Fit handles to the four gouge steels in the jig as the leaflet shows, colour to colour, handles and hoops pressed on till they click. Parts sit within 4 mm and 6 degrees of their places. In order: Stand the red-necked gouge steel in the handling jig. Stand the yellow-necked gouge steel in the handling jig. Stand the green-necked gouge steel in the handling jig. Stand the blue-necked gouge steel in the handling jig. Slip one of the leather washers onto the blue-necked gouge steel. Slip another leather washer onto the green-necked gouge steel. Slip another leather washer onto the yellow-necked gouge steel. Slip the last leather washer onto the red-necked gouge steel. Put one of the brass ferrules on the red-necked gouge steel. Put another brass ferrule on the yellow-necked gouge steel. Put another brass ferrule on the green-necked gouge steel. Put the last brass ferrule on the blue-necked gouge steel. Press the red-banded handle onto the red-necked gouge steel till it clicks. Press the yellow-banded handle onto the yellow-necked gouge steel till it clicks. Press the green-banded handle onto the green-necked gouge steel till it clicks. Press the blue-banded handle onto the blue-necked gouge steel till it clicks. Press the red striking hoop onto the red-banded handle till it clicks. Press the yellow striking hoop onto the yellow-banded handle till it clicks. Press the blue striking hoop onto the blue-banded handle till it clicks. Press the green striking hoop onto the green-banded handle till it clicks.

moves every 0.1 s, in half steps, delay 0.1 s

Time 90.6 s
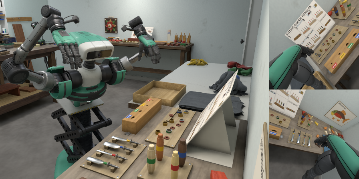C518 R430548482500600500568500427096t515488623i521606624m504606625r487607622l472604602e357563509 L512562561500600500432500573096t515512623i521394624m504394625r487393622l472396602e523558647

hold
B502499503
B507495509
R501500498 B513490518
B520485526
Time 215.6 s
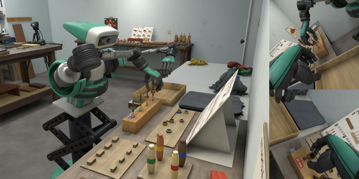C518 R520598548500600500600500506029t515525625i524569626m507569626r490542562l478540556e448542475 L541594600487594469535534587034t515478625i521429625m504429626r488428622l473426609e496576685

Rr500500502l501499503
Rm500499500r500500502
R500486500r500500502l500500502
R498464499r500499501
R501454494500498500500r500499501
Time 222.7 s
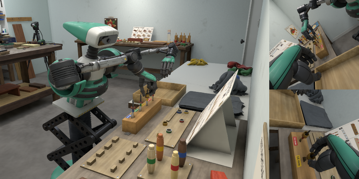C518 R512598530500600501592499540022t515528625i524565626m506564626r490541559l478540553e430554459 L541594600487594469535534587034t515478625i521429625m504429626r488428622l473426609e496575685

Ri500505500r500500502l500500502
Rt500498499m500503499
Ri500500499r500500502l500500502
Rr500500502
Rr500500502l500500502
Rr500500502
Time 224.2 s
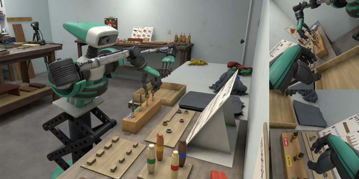C518 R519594520500600501595499531029t515525624i524569625m506569625r490540566l479539560e429554459 L541594600487594469535534587034t515478625i521429625m504429626r488428622l473426609e496575685

R552568420498528499500
R550576426498528499500
R545576432499526497500
R533566449499520497500
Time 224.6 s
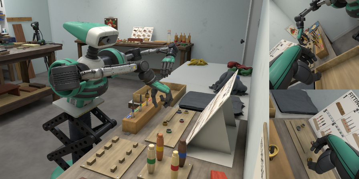C518 R530609504501600500599499511029t515525624i524569625m506569625r490540566l479539560e431560458 L541594600487594469535534587034t515478625i521429625m504429626r488428622l473426609e496576685

R520552469498512499500
R508530486
hold
R500500500
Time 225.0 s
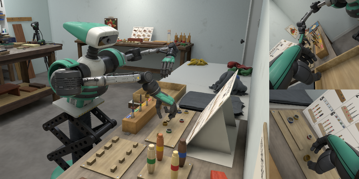C518 R532616500501600500600499506029t515525624i524569625m506569625r490540566l479539560e432563457 L541594600487594469535534587034t515478625i521429625m504429626r488428622l473426609e496576685

Re499490502
hold
hold
R500518500
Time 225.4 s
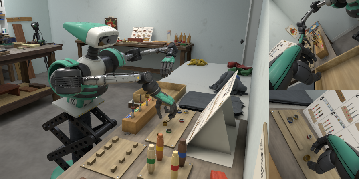C518 R532616500501600500600499506029t515525624i524569625m506569625r490540566l479539560e432561458 L541594600487594469535534587034t515478625i521429625m504429626r488428622l473426609e496576685

R500534500501500498500
R500538500
R498530499
R499516502
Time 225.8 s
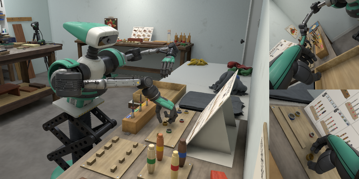C518 R533623500502600500600498506029t515525624i524569625m506569625r490540566l479539560e433564457 L541594600487594469535534587034t515478625i521429625m504429626r488428622l473426609e496576685

hold
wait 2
R498500499t500504500i500497500m500495500
hold
Ri500497500m500495500
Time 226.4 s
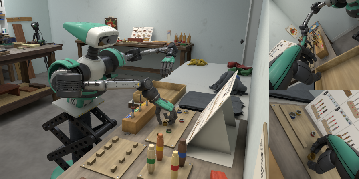C518 R532624500502600500600498506024t515527624i524567625m506565625r490540566l479539560e433565457 L541594600487594469535534587034t515478625i521429625m504429626r488428622l473426609e496576685

R501498498t500503500i500497500m500495500
Rt500503500i500497500m500495500
Rt500503500i500497500m500495500
Rt500499500i500496500m500499500
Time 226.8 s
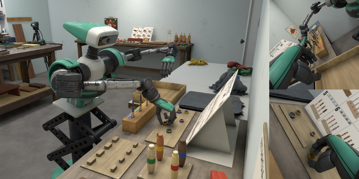C518 R533624499502600500600498506018t515529624i524564625m506561626r490540566l479539560e433565457 L541594600487594469535534587034t515478625i521429625m504429626r488428622l473426609e496576685

Rt500501499i499500500m500499499
Rt500506499i499500500m500498499r500500498l500500498
Rr500500497
R497488501t500504500l500500497
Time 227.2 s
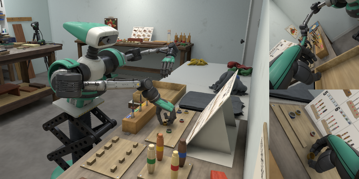C518 R533624500502600500600498506017t515530624i523564625m506560625r490540565l479539559e433565457 L541594600487594469535534587034t515478625i521429625m504429626r488428622l473426609e496576685

R497466501i500498499r500500497
R491438505500498500500t500503499l500501498
R478414510500494500500r499501498e478468499
R463400515500490500500e468466499
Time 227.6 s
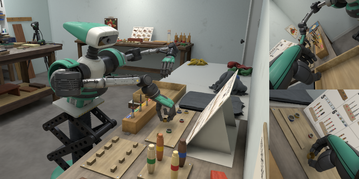C518 R531615500502600500600498507017t515530624i524564625m506560625r490540562l479540556e430561457 L541594600487594469535534587034t515478625i521429625m504429626r488428622l473426609e496576685

R450398520499488502500t500504499m500497499l500500499e462470497
R439404526499488502500t500505499i500498500r500500499e460472498
R430410531499488502500e456478496
R427420534502488501500i500497500r500501499l501500499e455480498
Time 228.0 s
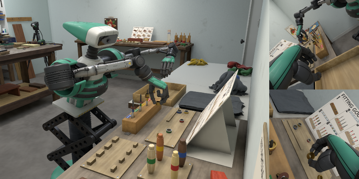C518 R520594505502600499599498515016t515531624i524564625m506560625r490541560l478540555e421555456 L541594600487594469535534587034t515478625i521429625m504429626r488428622l473426609e496576685

R422436534502488501500r500501499
R433464528499490502500
R454498519
R476516511501498503500
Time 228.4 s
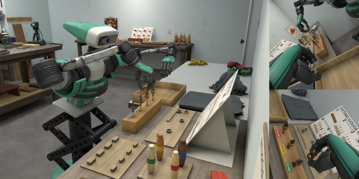C518 R505583511502600499597498522016t515531624i524563626m506559625r490542560l479540554e413554455 L541594600487594469535534587034t515478625i521429625m504429626r488428622l473426609e496576685

hold
R497502501
hold
hold
hold
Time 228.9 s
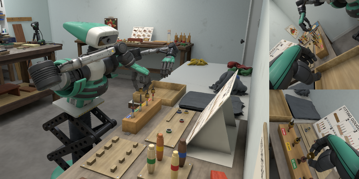C518 R503585512501600500597499523016t515531624i524563626m506559625r490542560l479540554e413555455 L541594600487594469535534587034t515478625i521429625m504429626r488428622l473426609e496576685

R501508498501500498500
R500518496
R498528495503500499500
R499532497
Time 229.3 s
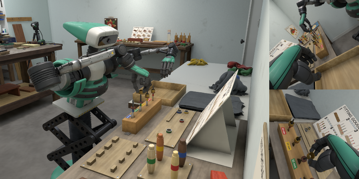C518 R503589512502600501597498523016t515531624i524563626m506559625r490542560l479540554e411557454 L541594600487594469535534587034t515478625i521429625m504429626r488428622l473426609e496576685

R500536500
R499538502
R500530500
R498522499
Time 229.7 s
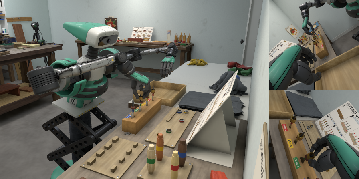C518 R503597511502600501597498523016t515531624i524563626m506559625r490542560l479540554e411560454 L541594600487594469535534587034t515478625i521429625m504429626r488428622l473426609e496576685

R498512499
hold
hold
hold
Rt501503500i499499500m500499500
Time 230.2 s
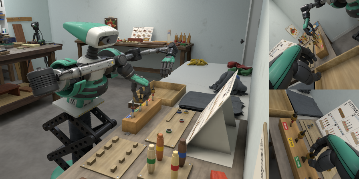C518 R503598511502600501597498523016t515531624i524563626m506559625r490542560l479540554e411560453 L541594600487594469535534587034t515478625i521429625m504429626r488428622l473426609e496576685

Rt500501500i500499500m500499500
Rt500499500i500501500m500501500
Rt500498500i500502500m500502500
Rt500498500i500503500m500503500
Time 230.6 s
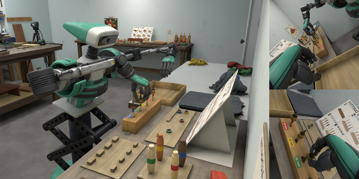C518 R503598511502600501597498523018t515529625i524564626m506560626r490542560l479540554e411560453 L541594600487594469535534587034t515478625i521429625m504429626r488428622l473426609e496576685

Rt500497500i500503500m500503500
Rt500496500i500504500m500507500r500500502l500500502
Rt500497500i500502500r500498503l500500503
Rr500498504
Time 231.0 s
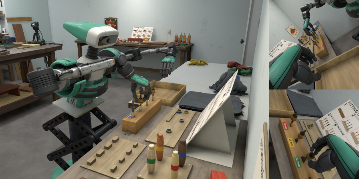C518 R503598511502600501597498523027t515526625i524568626m506566626r490541561l479540555e411560453 L541594600487594469535534587034t515478625i521429625m504429626r488428622l473426609e496576685

Rr500499503
Rr500500502l500500502
Rr500500502
hold
Rl500499501
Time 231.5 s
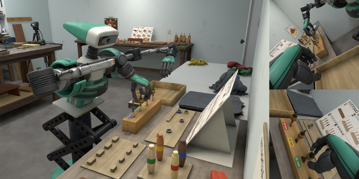C518 R503598511502600501597498523029t515525625i524569626m506569626r490540565l478540558e411560453 L541594600487594469535534587034t515478625i521429625m504429626r488428622l473426609e496576685

R500484500
R500460500e498482504
R505450489e499478506
R513462471l501500500
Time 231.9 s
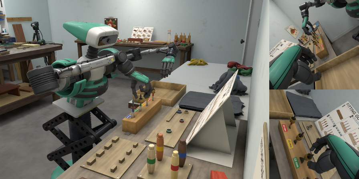C518 R503591511502600501597498523029t515525625i524569626m506569626r490540566l478539559e411558454 L541594600487594469535534587034t515478625i521429625m504429626r488428622l473426609e496575685

R527492444
R541526415
R548550399
R549564397497500501500
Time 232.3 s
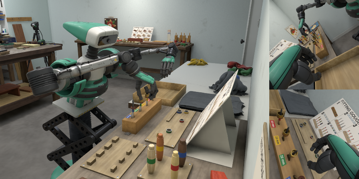C518 R511595495502600502597498523029t515525625i524569626m506569626r490540566l479539559e411562453 L541594600487594469535534587034t515478625i521429625m504429626r488428622l473426609e496575685

R547570403
R544574408e512520497
R536572422
R527562444
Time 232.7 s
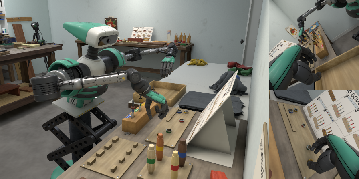C518 R521610475501600501597499523029t515525625i524569626m506569626r490540566l479539559e414567452 L541594600487594469535534587034t515478625i521429625m504429626r488428622l473426609e496575685

R514542469
R505518489
R501502498
R499498502498500499500
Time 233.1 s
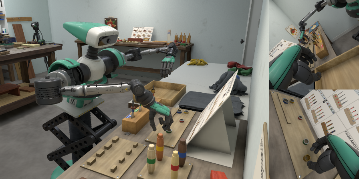C518 R523616471501600500597499523029t515525625i524569626m506569626r490540566l479539559e415569452 L541594600487594469535534587034t515478625i521429625m504429626r488428622l473426609e496575685

hold
hold
R500518500
R500536500
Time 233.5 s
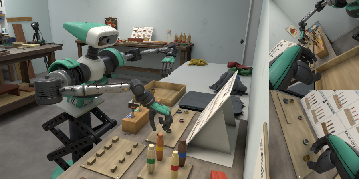C518 R523617471502600500597498523029t515525625i524569626m506569626r490540566l479539559e415569452 L541594600487594469535534587034t515478625i521429625m504429626r488428622l473426609e496575685

R500540500
R500530500
R499518502
hold
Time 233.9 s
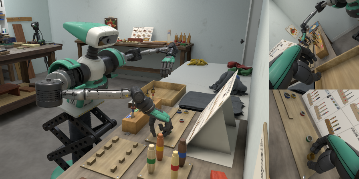C518 R523624471501600500597499523029t515525625i524569626m506569626r490540566l479539559e415571452 L541594600487594469535534587034t515478625i521429625m504429626r488428622l473426609e496576685

R500498500
hold
Rt500504500i500496500m500496500
Rt500506500i500493500m500494500
Rt500506500i500493500m500494500
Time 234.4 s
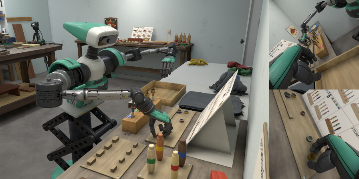C518 R523624471502600500597499523020t515529625i524564626m506564626r490540566l479539559e415571452 L541594600487594469535534587034t515478625i521429625m504429626r488428622l473426609e496575685

Rt500505500i500493500m500494500
Rt500501500i499498500m500494500
Rt500502499i499497499m500498499
R498500499t501508498i499495498m500498498r500501499l500500499
